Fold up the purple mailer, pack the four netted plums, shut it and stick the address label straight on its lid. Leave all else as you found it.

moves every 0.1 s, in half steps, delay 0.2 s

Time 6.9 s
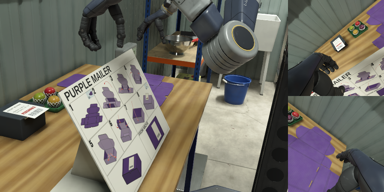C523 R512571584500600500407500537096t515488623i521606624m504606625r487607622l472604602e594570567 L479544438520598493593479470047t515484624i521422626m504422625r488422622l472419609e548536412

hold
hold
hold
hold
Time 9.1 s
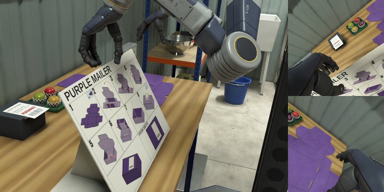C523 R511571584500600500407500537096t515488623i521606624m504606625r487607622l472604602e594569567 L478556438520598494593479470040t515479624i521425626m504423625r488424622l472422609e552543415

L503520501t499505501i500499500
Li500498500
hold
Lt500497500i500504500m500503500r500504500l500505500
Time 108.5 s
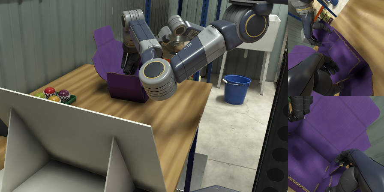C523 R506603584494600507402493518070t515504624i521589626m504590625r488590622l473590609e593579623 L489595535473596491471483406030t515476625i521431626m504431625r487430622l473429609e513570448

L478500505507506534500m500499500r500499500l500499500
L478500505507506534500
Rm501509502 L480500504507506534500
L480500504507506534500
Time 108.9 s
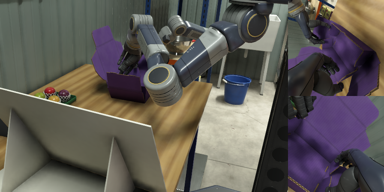C523 R506603584494600507402493518070t515504624i521589626m504591625r488590622l473590609e593579623 L483595536446584500471481406030t515476625i521431626m504430625r487430622l473428609e516572444

L480500504508506531500
Rm502508502 L486500503506504519500
hold
hold
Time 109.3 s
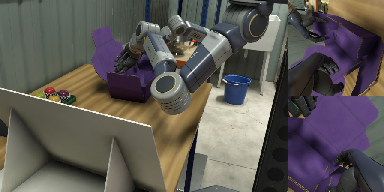C523 R506603584494600507402493518070t515505624i521589626m504591625r488590622l473590609e593579623 L478594537428569507472479406031t515476625i521431626m504430625r487429622l473428609e521577441

Rm501508502
hold
Rm500508502
hold
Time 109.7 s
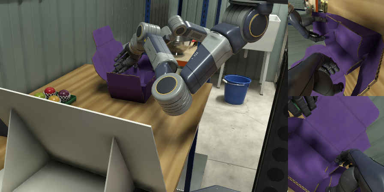C523 R506603584494600507402493518069t515505624i521589626m505590625r488590622l473590609e593579623 L478594537427568507472479406031t515476625i521431626m504430625r487429622l473428609e522577440

Rt501502501 L499502503
hold
hold
R501522502
hold
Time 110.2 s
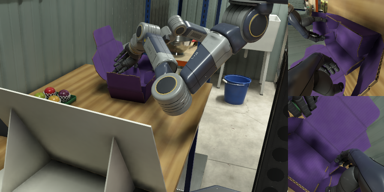C523 R506603584494600507402493518069t515505625i521589626m504589625r488590622l473590609e593579623 L478594537427568507472479406031t515476625i521431626m504430625r487429622l473428609e522577440

Rm500510501 L501518502t500499500i500501500m500502500r500502500l500502500
L501548502
L499564503t500497500m500501500r500504500l500504500
Rt500501500 L499560503t501491498i500505499m500502499
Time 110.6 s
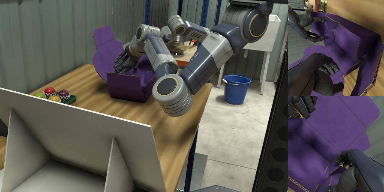C523 R506603584494600507402493518069t515505625i521589626m504589625r488590622l473590609e593579623 L478597537427568507471479406030t515475625i521431626m504431625r487430622l472429609e523578440

L501542502t500496499i500502499
L500520500t501491498i500505499m500503499
Lt500501500i500499500m500500501
Rm501508502 Lt500495499i500502500m500501500
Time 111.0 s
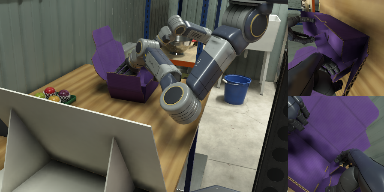C523 R506603584494600507402493519070t515505625i521589626m504590625r488590622l473590609e593579623 L478608537427568507472479406021t516469623i521435625m504433625r487434622l472432609e529584440

Rt500501499 Lt499501502i500502501m500504501r500505500l500505500
Lt499500501
Lt499499501i500503500m500505500r500505500l500506500
Lt500496500i500505500m500506500r500505500l500506500
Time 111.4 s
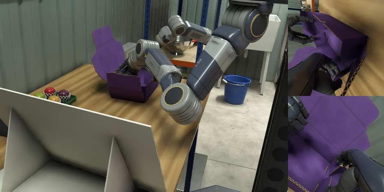C523 R506603584494600507402493519070t515505624i521589626m504590625r488590622l473590609e593579623 L478608537427568507472479406016t515467624i521437625m504436625r487436622l472434609e529584440

Rt499501500 Li500505500m500506500r500505500l500506500
Rm502509502 Lt500496500i500504500m500505500r500505500l500506500
Rt499501501 Lt500496500i500505500m500506500r500505500l500506500
Lt500496500i500505500m500506500r500505500
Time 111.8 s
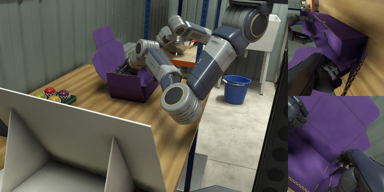C523 R506603584494600507402493518070t515504624i521589626m504589625r488590622l473590609e593579623 L478608537427568507472479406006t515464624i521442625m504443626r487442622l472442609e529584440

Lt500499500i500505500m500503500r500504500
Rm501509501 Lt500495498i500502499m500502498r500505500l501503500
Lt501487495i499505497m500503497
Rm500509501 Lt502480492i499508496m501505497
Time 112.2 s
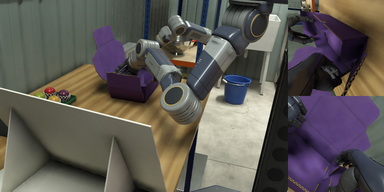C523 R506603584494600507402493519069t515504624i521589626m505589625r488590622l473590609e593579623 L478608537427568507471479406002t515463625i521446626m504446626r487448622l472447609e529584440

Lt502480492i499510496m501506497
Rt500501500m500510501 Lt502482493m501507497
Li499511496
hold
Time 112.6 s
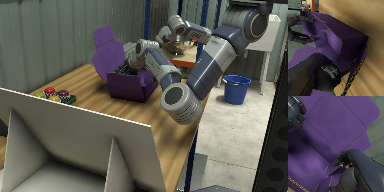C523 R506603584495600507402493519069t515504624i521589626m504589625r488590622l473590609e593579623 L478608537427568507471479406000t515459624i521445625m504446625r487451622l473449610e529584440

hold
R504514500502500510500 L502502506
R506506500505500522500 L508502510501500502500
R506508500502498516500m500499500 L518508508500500504500e508508499
Rm499493500 L526514500500500506500
Rm499492499 L528518495501500508500
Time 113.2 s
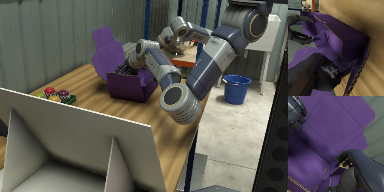C523 R506602584487599508403486519074t514505624i521589626m505598626r488590622l473590609e597581622 L479608539427568507471480406000t515459624i521445625m504447625r487451622l473449610e529584441

R501512502 L526520494502502506500
Rt501499501 L516514498
L508508499500500500500m500504498
R501512504t501498500 Lr501502499
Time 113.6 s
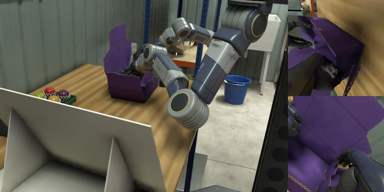C523 R506602584485599508403484518069t514506624i521589626m504590625r488590622l473590609e598581622 L484610538423564509472479406000t515459624i521445626m504447625r487451622l473449610e535588439

Rt502498500
R501514504500502500500
R499518503497502488500t501497500
R494524502497500475500
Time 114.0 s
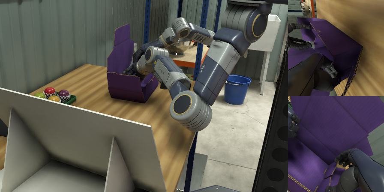C523 R506602584485599508403484518069t515506624i521589626m504590625r488590622l473590609e598581622 L484611538423563509472480406000t515459624i521445626m504447625r488452621l473449610e536588439

R498524501497500477500
R504520499497500488500
R507518497499500496500t501497500
R506516500
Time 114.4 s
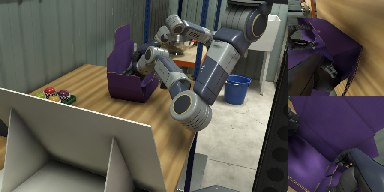C523 R506604584499600505402498519069t515505624i521589626m504590625r488590622l473590609e591578623 L484611538423563509472480406000t515459624i521445626m504448624r488452621l473449610e536588439

Rt503498500
Rt504500501
Rt505502501
Rt505504501
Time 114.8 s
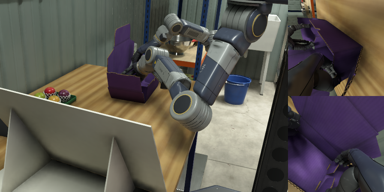C523 R506604584503600505402502519074t513501624i521589626m504590625r488590622l473590609e590578623 L484611538423563509472480406000t515459624i521445626m504448624r488452621l473449610e536588439

Rt505507501 Lt501488496i500508497m500502500
Rt505508501m501499500 Lt500496499i500502499m500501500r500501500
Rt505510501 L503502501t500501500i500499500m500499500r500499500l500499500
Rt505511501 Lt500502500i500498500m500498500r500497500l500497500
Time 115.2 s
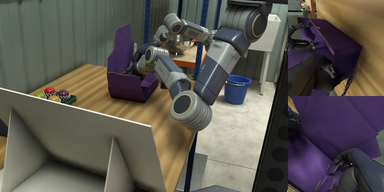C523 R506604584503600505402502519077t514498624i521589626m504590625r488590622l473590609e590577623 L484611538423563509472480406000t515459624i521445626m504447625r488452621l473449610e536588439

Rt505511501 Lt500499499i499500500m500500499r500499500l500499500
Rt505511501m499500500 L501500502t500500499i500499500m500499500r500499500l500499500
L501498502t501504500i500496500m500495500r500495500l500495500
Lt501511500i500491500m500489500r500486501l500485500
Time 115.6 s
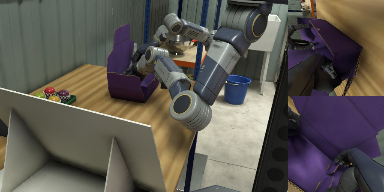C523 R506604584503600505402502519071t515503624i521589626m505589625r488590622l473590609e590577623 L484611538423564509472479406002t515462624i521443626m504446625r488450621l473447609e536588439

R504514499501500502500t503502501m500500501 L500490500t500506501i500496500m500494501r500492500l500491500
Rt503501501m500500501 L500466500t500507501i500493500m500492501r500489500l501492500
Rt503500501 L502442499501500497500t500504500r500493500l500494500
R504516500t503499501 L501430493507498491500t500506500i501494500m500494500r500491500l500492500
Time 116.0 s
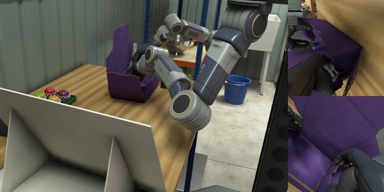C523 R506604584502600505402501518065t516509625i521589626m504589625r488590622l473590609e590578623 L484610538424564509472479406017t515469624i520437626m504438625r488440622l473436610e536588439

Rt503498501m501500501 L501430487513500484500t500503500i501498500m500498500r500496500l499496500
Rt502497500 L501440480517500478500t500505500i500495500m500495500r500494500l500494500
Rt502496500 L501450476521500477500i500497500r500497500l500496500
Rt501495499 L503454475522500474500t500506500i500494500m500494500r500494500l500494500
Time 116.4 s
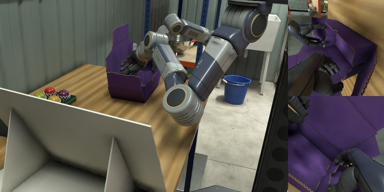C523 R506604584502600505402501518065t516509625i521589626m504589625r488590622l473590609e590578623 L485597537428568512471486405028t515475624i521432626m504432626r488431622l473429610e530583438

L501454476524500473500t500504500i500497500m500497500r500497500l500497500
Rt501496499 L501454476524500473500t500506500i500494500m500495500r500495500l500495500
L502458478521500477500i500496500m500496500
Rt502498500m500501500 L501476487512500487500
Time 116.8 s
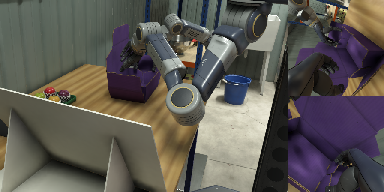C523 R506604584501600505402500518069t516505625i521589626m504589626r488590622l473590609e590578623 L486586532442578525470508405039t515480624i521426626m504426626r488425622l473424610e532581432

Rt502500500
Lr500499500
Rt502502500
Rt502502501
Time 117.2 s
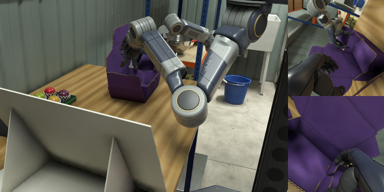C523 R506604584502600505402501518073t515502624i521589626m504590625r488590622l473590609e590578623 L486581529451581533472521406047t515484624i521422626m504422626r488422622l473420610e534581431

Rt502503501
L503500501
Rt502504501m500499500
Rt502505501 L503498501
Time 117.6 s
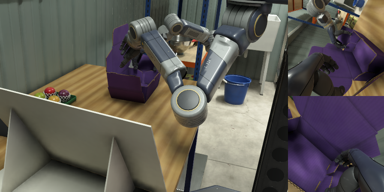C523 R506604584502600505402501518073t515502624i521589626m504590625r488590622l473590609e590578623 L486581529451581532472520406047t515484624i521422626m504422626r488422622l473420610e534581431

hold
Rt502506501
L501500502
Rm500499501
hold
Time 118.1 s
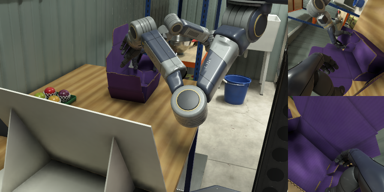C523 R506604584502600505402501518072t515502624i521589626m504590625r488590622l473590609e590578623 L486581529451581532472520406047t515484624i521422626m504422626r488422622l473420610e534581431

hold
Rt502504500
Rm500499500
Rt502502500 L493506483509498501500
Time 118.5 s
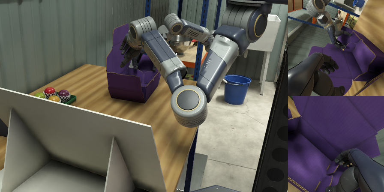C523 R506604584502600505402501518069t515505625i521589626m504590625r488590622l473590609e590578623 L486581529451581532472520406047t515484624i521422626m504422626r488422622l473420610e534581431

L484516459522496502500
L476520447530494505500
Rt502499501 L476520445531494507500e594550514
Rt502498501m500500501 L476522447531494507500e583542525
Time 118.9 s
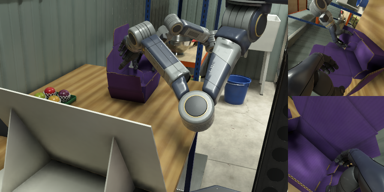C523 R506604584502600505402501518066t515508624i521589626m504589625r488590622l473590609e590578623 L484582525450578538473528408047t515484624i521422626m504422626r488422622l473420610e542586430

Rt502497501 L476522447528494506500
Rt502496500 L480536456524496505500
L485552469519496503500
Rt503496499 L495562493512498502500
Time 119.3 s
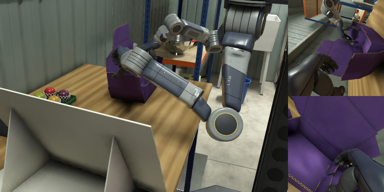C523 R506604584502600505402501518066t515508625i521589626m504589625r488590622l473590609e590578623 L479586513444564552476548416047t515484624i521422626m504422626r488422622l473420610e561596436

L503562514
L505542517
L504516509
Rm501501500
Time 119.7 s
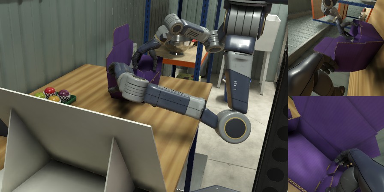C523 R506604584502600505402501518071t515503624i521589626m504589626r488590622l473590609e590578623 L477599511442557558476556420047t515484624i521422626m504422626r488422622l473420610e569602446

Rt503501501
Rt503502501
hold
Rt503504501
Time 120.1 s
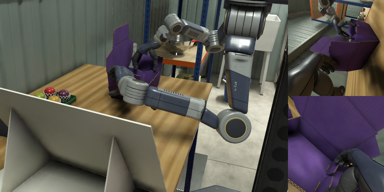C523 R506604584502600505402501518072t515502624i521589626m504589625r488590622l473590609e590578623 L477601512442558557476555420047t515484624i521422626m504422626r488422622l473420610e570602448

Rt503505501
Rt503506501 L506494519e500500500
L514486546e501502508
Rt503507501 L521486563e503506518
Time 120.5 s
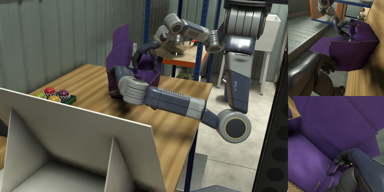C523 R506604584502600505402501518073t515501624i521589626m504590625r488590622l473590609e590578623 L477601512442558557476555420047t515484624i521422626m504422626r488422622l473420610e570602447

Rm499499500 L523490566e505506522
L521496567
Rt502505500 L521504567t500501500i500499500m500499500r500499500l500499500
L520516561496500501500
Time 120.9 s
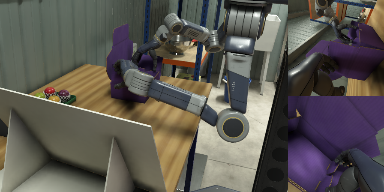C523 R506604584502600505402501518070t515504625i521589626m504590625r488590622l473590609e590578623 L481598526442558557476555420047t515484624i521422626m504422626r488422622l473420610e570603450

L517526553491500504500i500497500l500498499
L515530542481500506500t500502500i500493500m500498500r500498500l500497499
Rm501498501 L511532532473500507500t500501500m500499500r500499500l500499500
Rt502501501 L506526519467500509500t500501500i501494500m500499500r500499500l500499500
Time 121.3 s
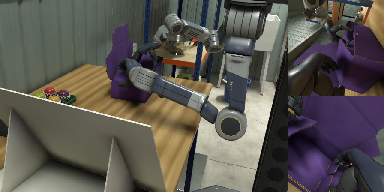C523 R506604584502600505402501518068t515506624i521589626m503590625r488590622l473590609e590578623 L485602538441560554475551417048t515485624i520424625m504421626r488421622l473419609e572604456

L504516509463500511500i501497500
L501510504464500512500
Rt502499500 L501510504466500512500t500499500m500501500r500501500l500502500
L501512502467500509500t500497500i501501501
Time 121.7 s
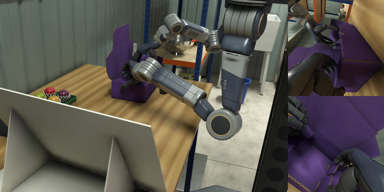C523 R506604584502600505402501518067t515507625i521589626m504589625r488590622l473590609e590578623 L486607541436567538473526407053t515486624i520417625m504420626r488420622l473417609e565603452

Rt503498500 L501514502471500508500t501491499i500505500m500503499r500504500l500504500
Rm500500501 L502514499477500507500t501483498i500510500m500505499r500504500l500504500
Rt502497500 L500516496483500507500t500491499i500506500m500502500
Rm500501500 L498514494491500504500t500497500i501505500m500503500r500505500l500504500
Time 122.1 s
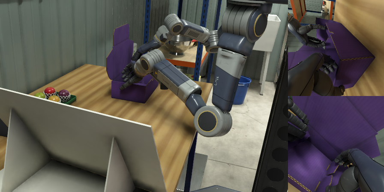C523 R506604584501600505402500518067t515507624i521589626m504588625r488590622l473590609e590578623 L486609541432570524472505404048t515483624i521418625m504422625r488421622l472420609e556601450

Rt502496500 L499512496494500500500t501497500i500506500m500503500r500505500l500504500
L499510496t501496499i500507499l500504500
L499510496502500499500t501495499m500503499r500503500l500504500
Rt502495501 L500508496t500495499i501505499m500503499r500503500
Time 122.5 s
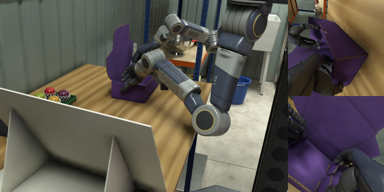C523 R506604584501600505402500518067t515507624i521589626m504589625r488590622l473590609e590578623 L486612540430570517472495404035t515475624i520423625m504427625r488428622l472426609e554601450

L500508496502500499500t500495500i501505500m500503500
Rt502494500 L499508496502500499500t500495499i500505500l500501500
Rm500502501 L500508496504500499500t501494499i500506499m500503500r500502500l500502500
Rt502493499 L501508497t501492498i500507499m500504500r500503500l500503500
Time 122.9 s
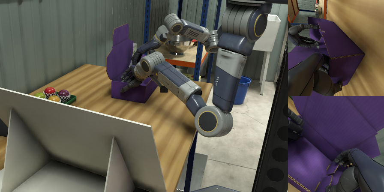C523 R506604584502600505402501518067t515507625i521589626m504589625r488590622l473590609e590578623 L485614539431570519472497404027t515471623i521427625m504430624r488431622l472429609e557601450

L501508497502500499500t501492498i500507499l500503500
Lt501491498i500507499m500503500r500502500
Rt502493500 Lt502490498i500507499m500503499r500502500l500502500
Lt502489497i500508499m500504499r500502500l500502500
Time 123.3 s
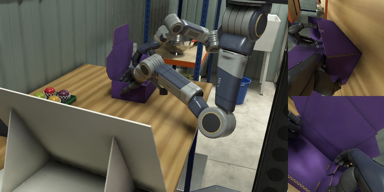C523 R506604584501600505402500518068t515506624i521589626m504588625r488590622l473590609e590578623 L485615538431570520472500404020t514467622i520431625m504433625r488434622l472432609e559602450

Rt502492500 Lt503488496i500509498m500505498r500502500l500502500
Rm500503500 Lt503486496i500510498m500505499r500502500l500502500
Lt503485495i500511497
Rt503494499 L501504502t503484495m501506499
Lt503482494i500512497m501506498r500501500l500501500
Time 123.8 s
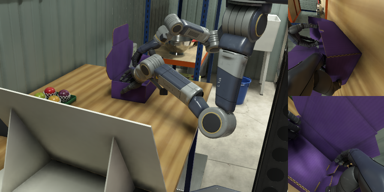C523 R506604584501600505402500518070t515504625i521589626m504589625r488590622l473590609e590578623 L485615538431569520472500404018t514466623i520431625m504435624r488437622l472434609e559602450

hold
Rt503497500 Lt504480493i500513497m500507498r500501500l500501500
Lt504479492i500514497
Rt504499501 Lt504478491i500514496m500508497
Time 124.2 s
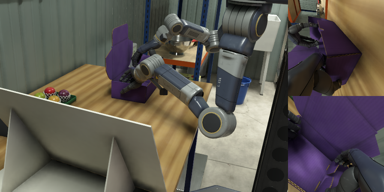C523 R506604584502600505402501518073t514501624i521589626m504590625r488590622l473590609e590578623 L485615538431569520472500404018t514466623i520432625m504435625r488438622l472436609e559602450

L500498500t504476491i500515496
Rt504500500 L499492498
Lt504474489i500516495m500509497r500501500l500501500
Rt504501500m501501501 L502494499r500502500l500502500
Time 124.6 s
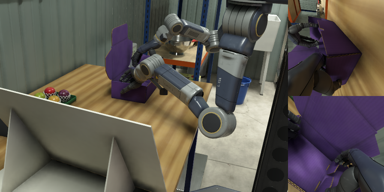C523 R506604584502600505402501518073t515501624i521589626m504590625r488590622l473590609e590578623 L485615538431570520472500404016t515465623i520433625m504436625r488438622l472436609e559602450

Rt504502501 Lt503478491i500516496
Rt504503501 Lt503476490i500517495m501510496r500505498
Lt503475489
Rt503504500m500500501 Lt503477491i499514496
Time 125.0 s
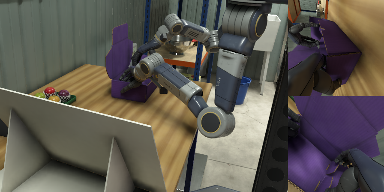C523 R506604584501600505402500518074t515501624i521589626m504590625r488590622l473590609e590578623 L485614538431570520472499404015t515464623i521433625m503436625r488439622l472438609e558601450

Rt503505500 Lm500508497r500502499
L500498500t503474488i499515495m500509496r500503499
Rt503506501m500500501 Lt504471486i500516494m500510496
Rm500499501 Lt504468483i500518493m501511495r501504499
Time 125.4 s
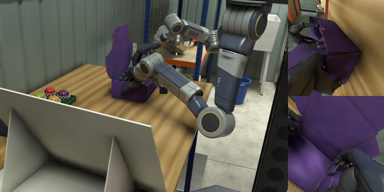C523 R506604584502600505402501518073t515501624i521589626m504590625r488590622l473590609e590578623 L485614538431570520472499404013t516464623i521435625m504438625r487440621l472438609e558601450

Rt504506501 Lt504469484i499516494r501505499
Rt504505501 L503500501502500499500t504469484i499514495m501510496r501505498l501502500
Lm500510496r501506498
Ll500502500
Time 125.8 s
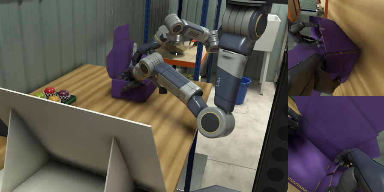C523 R506604584502600505402501518070t515504624i521589626m504589626r488590622l473590609e590578623 L484614537431570520472499404004t516460622i521441623m504441623r488440621l472438609e558601449

Rm500501501 L503502503t503475488i499510497m500509497r500505498
Rt503501501 L503512503t502481491i499506498m501507497
Rt503500501 L503518501t501485494i500504499m501506498r500504499
Rt503499500m500502500 L503520501t501488495i500502499m500505498r501503499
